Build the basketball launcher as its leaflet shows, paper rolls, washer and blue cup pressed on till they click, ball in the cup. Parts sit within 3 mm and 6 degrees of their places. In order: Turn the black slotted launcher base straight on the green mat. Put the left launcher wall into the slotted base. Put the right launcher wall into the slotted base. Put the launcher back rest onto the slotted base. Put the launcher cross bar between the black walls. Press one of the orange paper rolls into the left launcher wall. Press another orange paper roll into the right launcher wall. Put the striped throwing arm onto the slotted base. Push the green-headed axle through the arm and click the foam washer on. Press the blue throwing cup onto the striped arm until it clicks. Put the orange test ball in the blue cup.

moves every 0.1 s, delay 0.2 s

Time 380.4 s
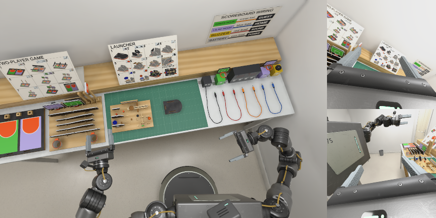C573 R576757272407507463462491592110e678791262 L423729290483507598592465519110e404729165

hold
R500498500 L500498500
R500494500e500494500 L500494500e500494500
R500487500e500487500 L500487500e500487500
R500480500e500480499 L500480500e500480500
R500475499e500476500 L500474499e500475500
R500470499e500473502 L501469499e500472500
R500471500e500474502 L500471500e501473500
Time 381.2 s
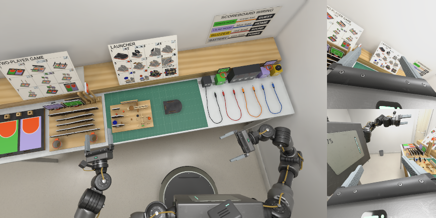C573 R576753272407507463462491592110e678787262 L423724290483507598592465519110e404724165

R501474500e500475502 L500474500e500475501
R500478500e500478500 L500478500e500477500
R500478500e500478500 L501478500e500478500
R500478500e500478500 L501478500e500478500
R500478500e500478500 L500478500e500479500
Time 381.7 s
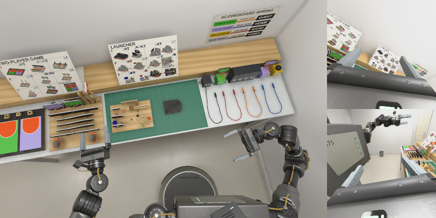C573 R576740272407507463462491592110e678775262 L423711290483507598592465519110e404712165

R500479500e500479499 L500479500e500479500
R500479500e500478499 L500479500e500478500
R500477500e500477500 L500477500e500476500
R500476500e500476500 L500476500e500476500
R501476500e500477500 L500476500e500477500
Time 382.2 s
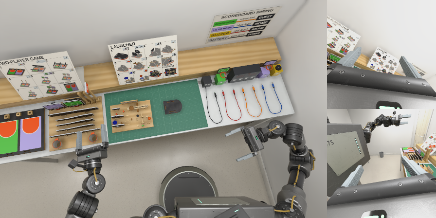C573 R576730272407507463462491592110e678765262 L423701290483507598592465519110e404702165

R501478500e500478499 L501478500e500478500
R500477500e500477500 L501477500e500477500
R500479500e500477499 L500479500e500478500
R500482500e501478497 L500482500e499480499
R500490499e501486497 L500489500
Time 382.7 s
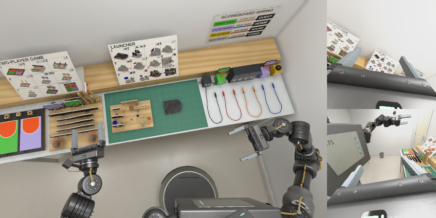C573 R576719272407507463462491592110e678754262 L423690290483507598592465519110e404691165

hold
R500499500
hold
hold
hold
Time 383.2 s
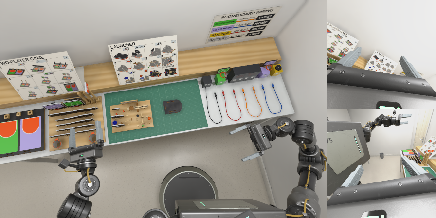C573 R576715272407507463462491592110e678748261 L423686290483507598592465519110e404686165

hold
B503500505
B507500516
B514500530
L498501501 B519501542
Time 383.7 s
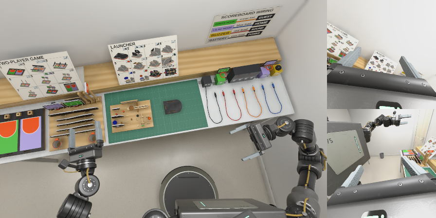C573 R575714272408507462462491592110e678748262 L423685289482507598592465519110e404686165

R498501502 B525501553
R497501502 B529502561
L499500499 B533502569
B535502574
B538503579
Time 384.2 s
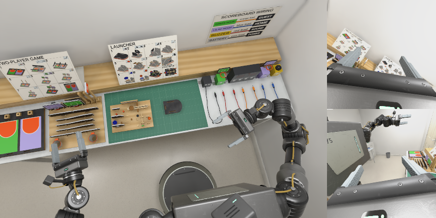C573 R558714286416507446446491584110e663748291 L405685275465507593587465535110e408686151

B539503583
B538503581
B537503577
B535503573
B532502566
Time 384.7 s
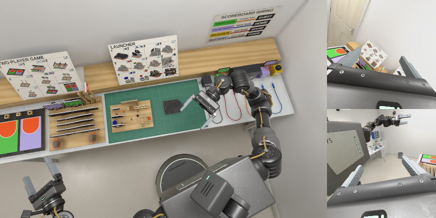C573 R525715302435507425424491565110e625748335 L381686248440507580573465559110e421686130

B528502558
B523501548
L501499500 B518501539
R502499499 B512501525
L502499500 B506500514
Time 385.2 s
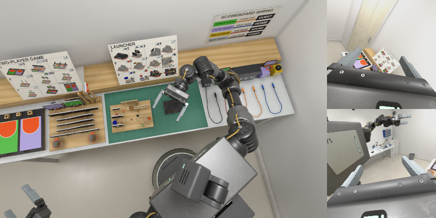C573 R498715307452507412412491547110e586748363 L370686223424507565559465573110e434686116

R503499500 L502499500
hold
hold
R500500500
L499500501
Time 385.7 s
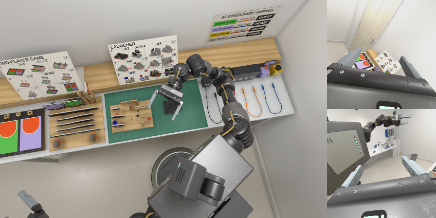C573 R495714307455507411411491544110e578748367 L369685219422507562557465575110e437686114

hold
hold
hold
hold
R498503501500501500500
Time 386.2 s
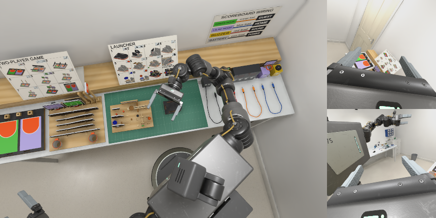C573 R494714307455507411411491544110e578748367 L369686219422507562557465575110e437685114

R494509504500503499500e508499500
R489517508499506498500e515497501
R486527512499509497500e523495501
R484538518499513495500e529495500
R483550524499516494500e536493499
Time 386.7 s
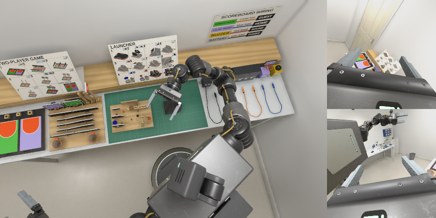C573 R492718309451507413413492548110e580748367 L368686219422507562557465575110e437685114

R486562530500520492500e541490498
R492575536501523490500e545487496
R502584541503525488500e547484495
R515592546505526486500e547483493
R529595548507526484500e547481491
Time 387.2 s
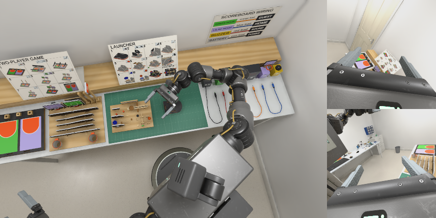C573 R485746322429514431430502571110e597744367 L368686219422507562557465575110e437685114

R542595548508526483500e545479490
R553588545509524483500e541478489
R559577540510521484500e536479489
R559564534509518485500e530480490
R553550526508514487500e523483492
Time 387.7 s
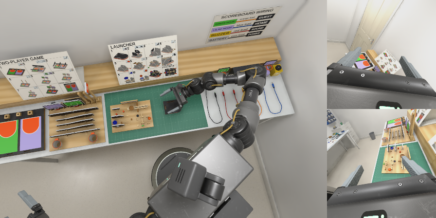C573 R502788343415540466465506593110e617735363 L369685219422507562557465575110e437686114

R541535518506510490500
R526521511504506493500
R512509505
hold
hold
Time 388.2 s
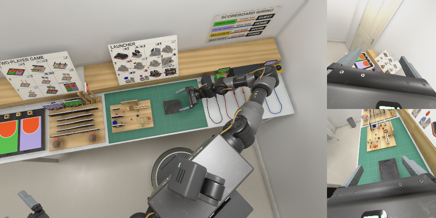C573 R522807353419557486483500599110e628728359 L369685219422507562557465575110e437686114

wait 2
R499504500
R497508500
R495517501
R493523501
R491528502
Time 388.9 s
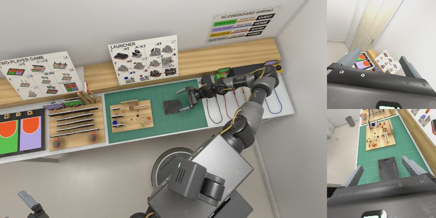C573 R522809353419557486483500599110e628729359 L369685219422507562557465575110e437685114

R490529502
R491530502
R491531501
R491530502
R491530501
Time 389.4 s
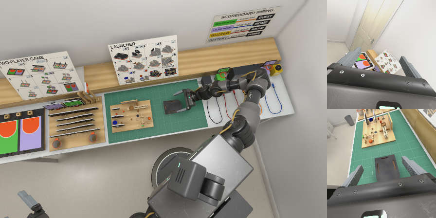C573 R518821354419557486483500599110e621739359 L369685219422507562557465575110e437685114

R492529501
R492528501
R493523501
R495518501
R497512500
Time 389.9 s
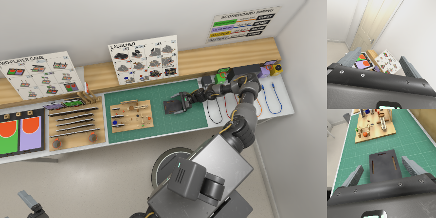C573 R514835355419557486483500598110e613749358 L369685219422507562557465575110e437685114

R498508500
hold
hold
R500500500
hold
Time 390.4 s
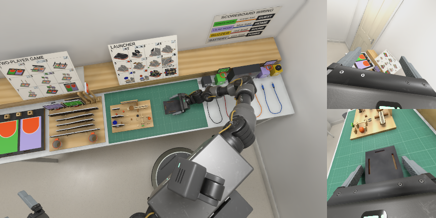C573 R512841355419557486483500599110e610753356 L369685219422507562557465575110e437685114

hold
R500500500500500500460
R500500500500500500460
R500500500500500500460
R500500500500500500460
R500500500500500500490
R500500500500500500490
R500500500500500500490
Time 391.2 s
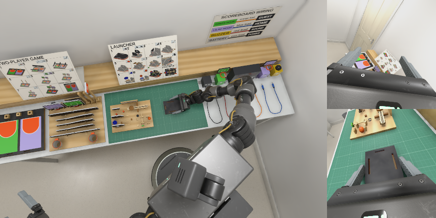C573 R512841355419557486483500599095e610753356 L369685219422507562557465575110e437685114

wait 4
R500497499500501500500
R499494499500503500500
R495490498500508500500
R492488497500514500500e506500497
R486488495500522500500
R483491494500528500500
R480496492500533501500
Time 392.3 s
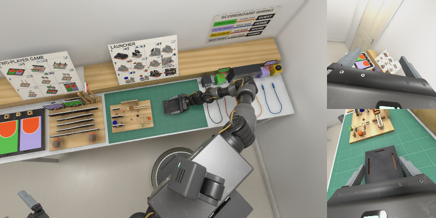C573 R511838354418558494492500600095e612753356 L369685219422507562557465575110e437685114

R481501493500534501500
R484506493500531500500
R487509494500527500500
R491511495500519500500
R495511496500512500500
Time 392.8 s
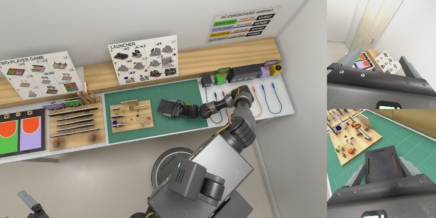C573 R502837352425557532540500592095e609767346 L369685219422507562557465575110e437685114

R498508499
R499505500
hold
R500501500
hold
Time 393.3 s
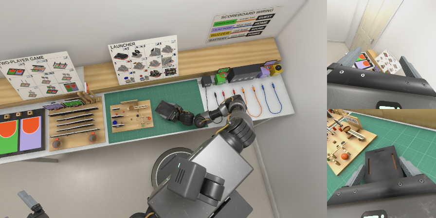C573 R500841350432558546556500583095e603776337 L369686219422507562557465575110e437685114

hold
R500500500500500500515
hold
hold
hold
hold
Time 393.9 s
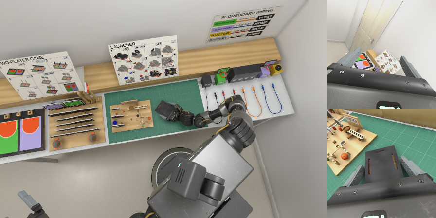C573 R500841350432557546556500583110e603776337 L369685219422507562557465575110e437685114

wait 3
R500495500
R499489499
R495477498500499500500
R489467496500497500500
R477459492500494500500
R466460487500490500500
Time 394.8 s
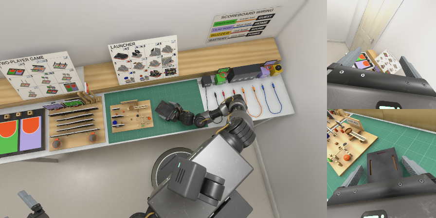C573 R499837350432558545556500583110e604775338 L369685219422507562557465575110e437686114

R453467481500486500500
R443475477500483500500
R436484474500482500500e451496518
R433490472500480500500
R432495471500479500500
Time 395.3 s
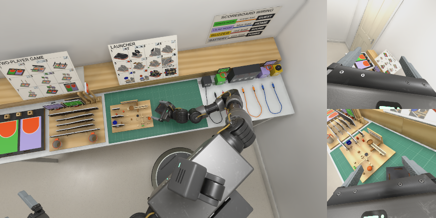C573 R482821343425557534541500591110e595772345 L369685219422507562557465575110e437685114

R432497472500479500500
R432499472500479500500
R434501472499480499500
R439502473499481499500
R447502477499484499500
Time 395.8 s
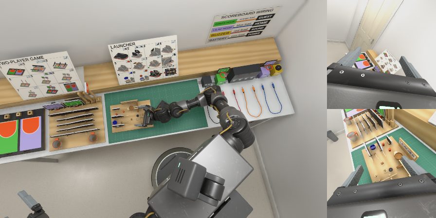C573 R451818330418557509510499600110e568770350 L369685219422507562556465575110e437685114

R462501483500488500500
R475501489500492500500
R489500495
R496500498
R500500500
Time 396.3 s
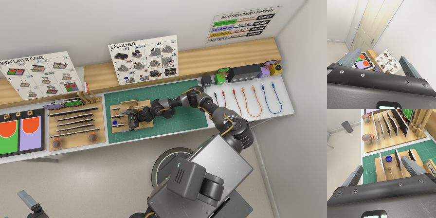C573 R428819321419557489486499599110e545766347 L368686219422507562556465575110e437685114

hold
hold
R498502500500500500460
R494505499500500500460
R488509498500500500460
R484513497
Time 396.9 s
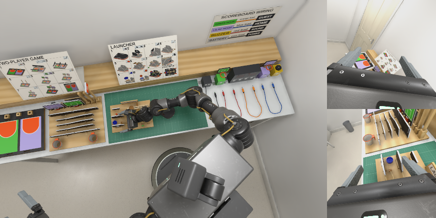C573 R427819320419558488485500599110e543766346 L369686219422507562557465575110e437685114

R483515497500500500460
R485515498500500500460
R489514499500500500460
R494512499500500500468
R498510500
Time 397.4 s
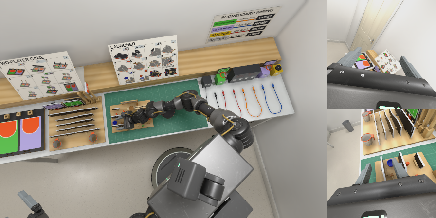C573 R420825319419558488485500599051e536767341 L368686219422507562556465575110e437685114

R499506500
hold
hold
hold
R500500500500500500481
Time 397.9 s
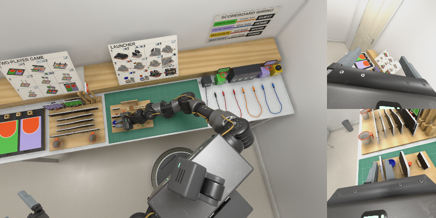C573 R418829319419558488485500599019e533768338 L369685219422507562557465575110e437685114

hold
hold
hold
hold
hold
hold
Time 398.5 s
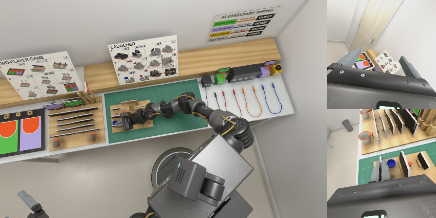C573 R418829319419558488485500599004e533768338 L369685219422507562557465575110e437685114

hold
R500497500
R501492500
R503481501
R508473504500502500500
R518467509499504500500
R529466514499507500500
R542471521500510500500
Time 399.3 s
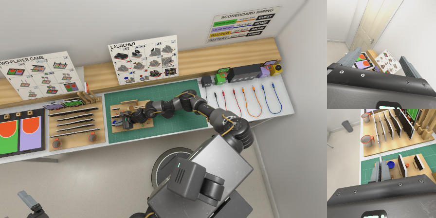C573 R420821319419558489486500599005e535766341 L368686219422507562557465575110e437685114

R552479525500513500500
R560487529500515500500
R563492530500516500500
R564496531500517500500
R565498530500517500500
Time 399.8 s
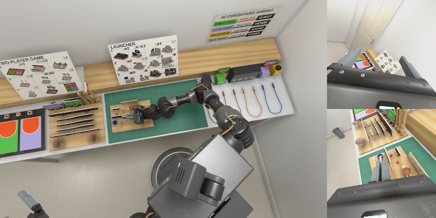C573 R442810330419558504505500600004e556765352 L369685219422507562557465575110e437686114

R565500531500517501500
R565503531500517500500
R566505531500517500500
R565507531500517500500
R563510530500516500500
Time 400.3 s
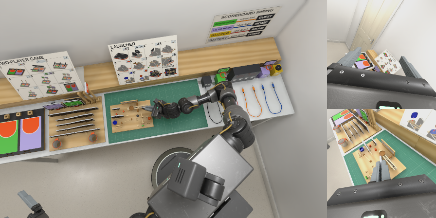C573 R472810345423558526532501595004e585765354 L369685219422507562557465575110e437686114

R560513529501515500500
R549518523501512500500
R537524518501510500500
R522527511500506500500
R511527505500503500500
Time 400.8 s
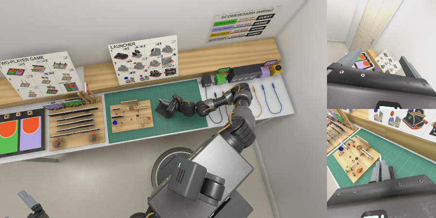C573 R499815357430558542552500585004e608762350 L369685219422507562557465575110e437686114

R504521501
R501515500
R500507500
hold
hold
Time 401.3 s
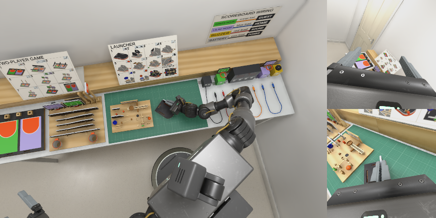C573 R503825359432558545556501583004e610765346 L369685219422507562557465575110e437685114

hold
R500502500
R500503500
R500505499501501500500
R500504499
R500503499
hold
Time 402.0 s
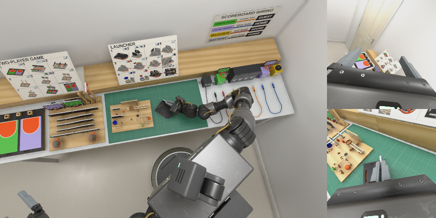C573 R503826359432558546556500583004e610766345 L369685219422507562557465575110e437685114

hold
R500501500
R500503500
R500504500
R500505500
R500506500
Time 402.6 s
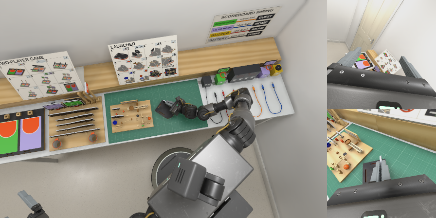C573 R503828359432557547557500582004e609767345 L369685219422507562557465575110e437685114

R500506500
R500504500
hold
hold
R501501500500500500511
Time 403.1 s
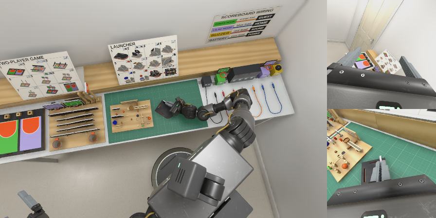C573 R503830359432557546557500582004e609768344 L369685219422507562557465575110e437685114

hold
hold
hold
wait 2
R499495500500500500504
R498490499500499500500
